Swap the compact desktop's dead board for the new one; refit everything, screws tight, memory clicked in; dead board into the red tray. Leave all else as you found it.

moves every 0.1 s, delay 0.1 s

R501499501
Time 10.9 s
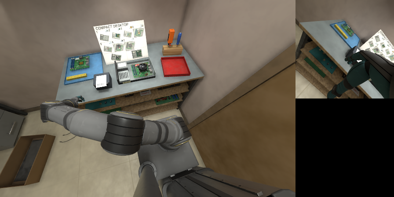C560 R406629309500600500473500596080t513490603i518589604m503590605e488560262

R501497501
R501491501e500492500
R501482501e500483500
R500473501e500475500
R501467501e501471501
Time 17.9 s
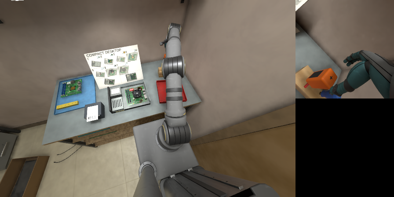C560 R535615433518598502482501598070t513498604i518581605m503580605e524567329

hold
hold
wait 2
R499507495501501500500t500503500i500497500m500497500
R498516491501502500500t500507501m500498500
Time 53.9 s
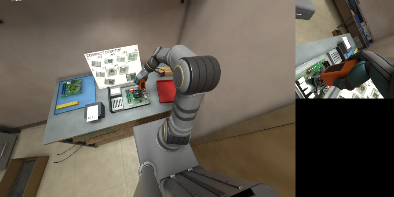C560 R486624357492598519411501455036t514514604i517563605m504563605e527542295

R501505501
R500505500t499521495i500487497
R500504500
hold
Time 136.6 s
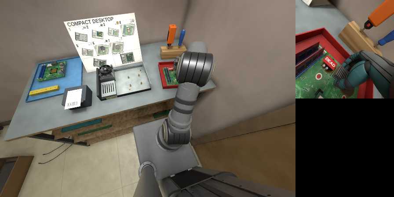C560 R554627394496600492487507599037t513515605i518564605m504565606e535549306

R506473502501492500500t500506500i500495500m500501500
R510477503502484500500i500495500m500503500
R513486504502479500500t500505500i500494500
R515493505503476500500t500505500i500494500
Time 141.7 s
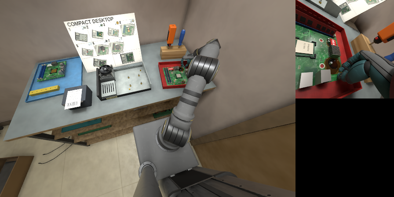C560 R569627398500600500421500562002t513531605i518547606m503545606e551562320

hold
R500491500t500504499i500498499
R500481500
R500468500
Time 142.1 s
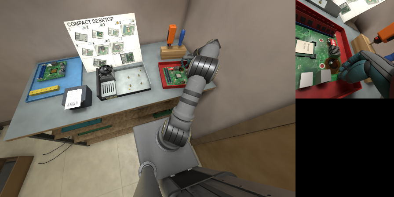C560 R569627398500600500421500562001t513532604i518548605m503545606e551562320

R500462501
R500463501
R500470500
R500481500
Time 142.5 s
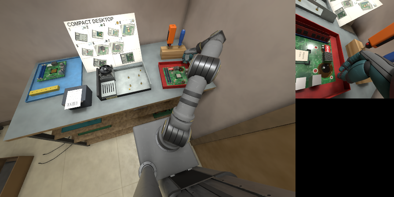C560 R569616398500600500421500562001t513532604i518547605m503545606e550560318

hold
hold
hold
hold
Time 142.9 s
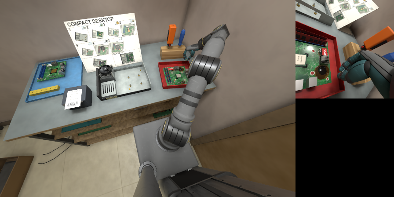C560 R569611398500600500421500562001t513532604i518547605m503545606e550560318

R500498500
R500493500e499495502
R500486500e499487502
R500478500e499480502
R500471500e500476501
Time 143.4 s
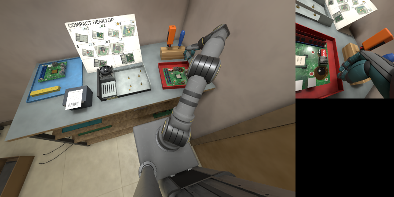C560 R571615391500600500422500562001t513532604i518547605m503545606e552566311

R500469500e500475501
R500471500e501475501
R500475500e501475501
R500475500e501475501
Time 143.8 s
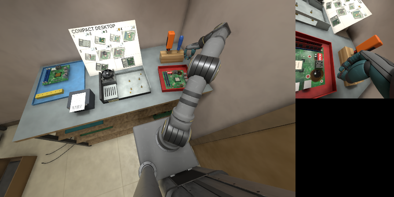C560 R568610394500600500422500563001t513532604i518547605m503545606e548562315

R500475500e501475501
R500475500e500475501
R500476500m500497498e500475501
R500476500e500475501
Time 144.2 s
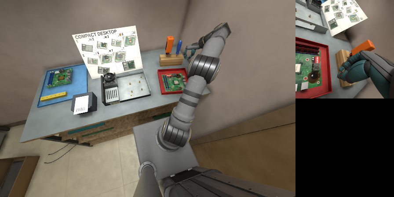C559 R567609397500600500422500562001t513532604i518547605m503545606e548561317

R500475501e501475501
R500474501e501474501
R500474500e501473500
R500477500e500473500
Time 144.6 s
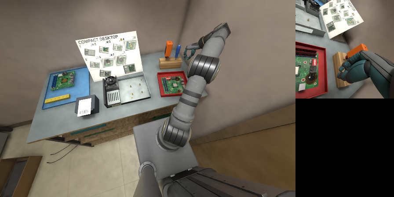C559 R570609395500600500423500563001t513532604i518547605m503544605e550561315

R500483500e500477501
hold
hold
hold
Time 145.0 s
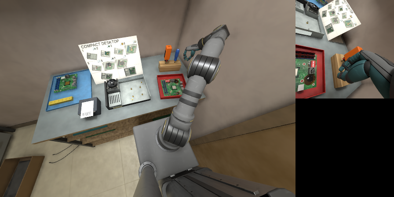C560 R573615398500600500422500562001t513532604i518547605m503544605e554564319

R499498500
hold
hold
hold
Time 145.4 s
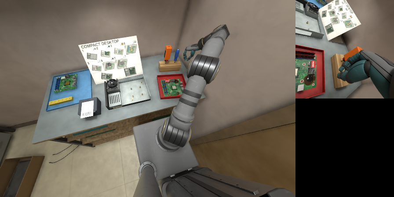C560 R573615398500600500422500562001t513532604i518547605m503544605e553564319

B500502500
B501507500
Rt499504499i499497499m500499500 B501515500
B501522500
B502529500
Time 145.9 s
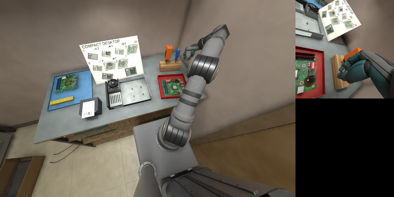C560 R572615398500600500422500562001t513532604i518547605m503544605e552564318

B503536500
B503543500
B503549500
B504554500
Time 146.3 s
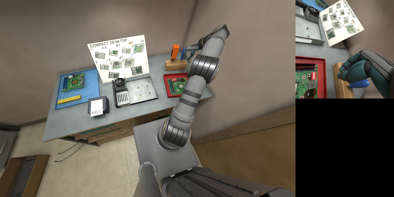C559 R562613395500600500422500562001t513532605i517547605m503545606e542562315

B504559500
B504563500
B505567500
B505570500
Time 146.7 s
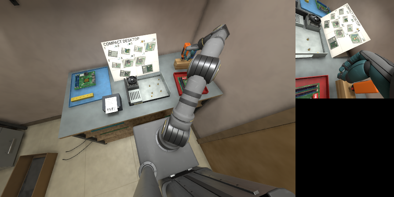C560 R565612396500600500422500562001t513532605i517547605m503545606e545561316

B505572500
B505573500
B505574500
B505574500
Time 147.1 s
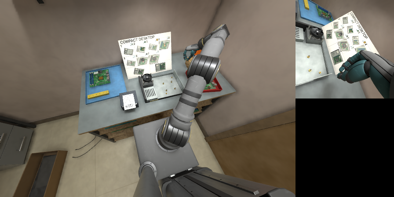C559 R564613396500600500422500562001t513532605i517547605m503545606e545563316

R500500500 B505573500
B505571500
B505568500
B505565500
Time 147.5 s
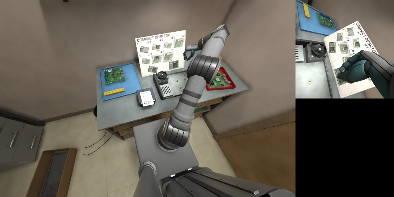C560 R562613396500600500421500562001t513532605i517547605m503545606e543562316

B504561500
B504557501
B503551501
B503545500
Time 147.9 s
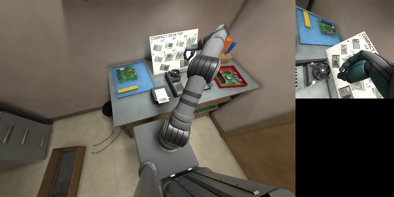C560 R566615392500600500422500563001t513532605i517547605m503545606e547564312

B503539500
B502533500
B502526500
B501519500
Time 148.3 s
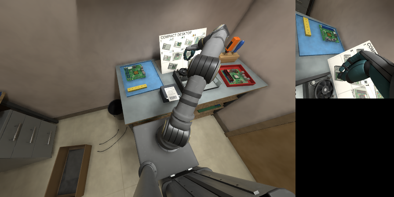C560 R567613395500600500422500562001t513532605i517547605m503545606e548562316

B501511500
hold
hold
hold
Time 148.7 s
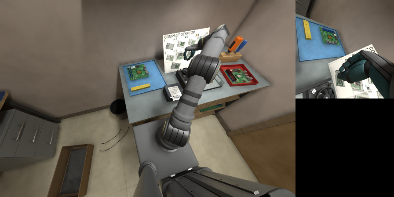C560 R568614396500600500422500563001t513532605i517547605m503545606e549563317

hold
R489505506500503500500
R479511512500506500500
R465518519501509501500
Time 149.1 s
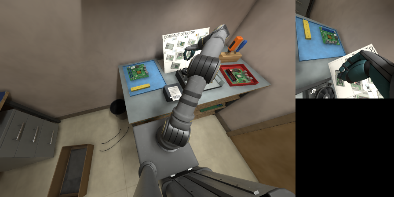C560 R568614396500600500423500563001t513532605i517547605m503545606e548563316

R456523524501512501500
R450526527501513501500
R448527529501514500500
R448527529502514500500t500505498m501497498
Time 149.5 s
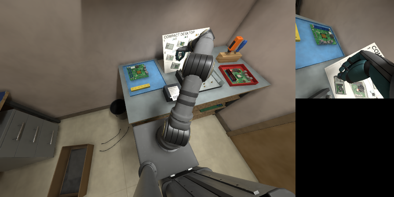C560 R554621404499600501431499572001t513532605i517547605m503545606e542562317

R448527529502514500500
R448527528502514501500m501497499
R448528528502514501500m500498499
R448528529502514501500
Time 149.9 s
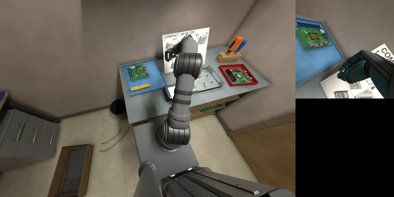C560 R537631413499600502443498582001t513532604i517547605m504544605e534563320

R448528529502514500500
R448527529502514500500
R447527529502514500500
R447527529502514501500
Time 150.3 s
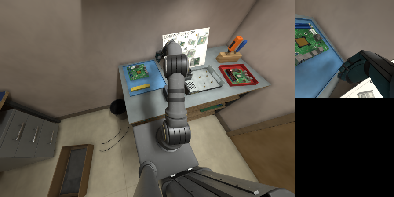C560 R520640423499600504457496590001t513532604i517547605m503544605e526569325

R448528529502514501500
R448528530502514501500
R449527529502513501500
R455523525502511501500
